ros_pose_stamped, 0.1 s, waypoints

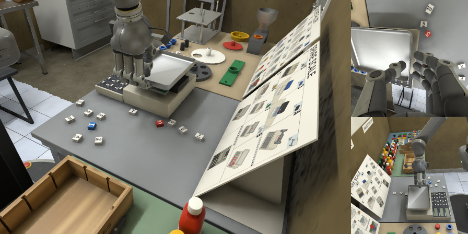R 482 310 130, 0 24 -97, 8 -97 -24, 17, tips 0 -21 176, 30 19 178, 0 19 178, -30 19 178. Camera 847 -178 470, -35 69 -63, 86 50 7
pose: {position: {x: 0.4822, y: 0.3097, z: 0.1299}, orientation: {x: -0.992, y: -0.039, z: -0.003, w: 0.122}}
gripper: {position: 0.0169}
thumb: {thumb_x: 0.0000, thumb_y: -0.0210, thumb_z: 0.1757}
index: {index_x: 0.0303, index_y: 0.0188, index_z: 0.1777}
middle: {middle_x: 0.0000, middle_y: 0.0192, middle_z: 0.1779}
ring: {ring_x: -0.0303, ring_y: 0.0190, ring_z: 0.1777}

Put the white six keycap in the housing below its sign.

pose: {position: {x: 0.4783, y: 0.3058, z: 0.1406}, orientation: {x: -0.992, y: -0.038, z: -0.001, w: 0.124}}
thumb: {thumb_x: 0.0000, thumb_y: -0.0216, thumb_z: 0.1755}
index: {index_x: 0.0303, index_y: 0.0189, index_z: 0.1776}
middle: {middle_x: 0.0000, middle_y: 0.0196, middle_z: 0.1779}
ring: {ring_x: -0.0303, ring_y: 0.0191, ring_z: 0.1776}
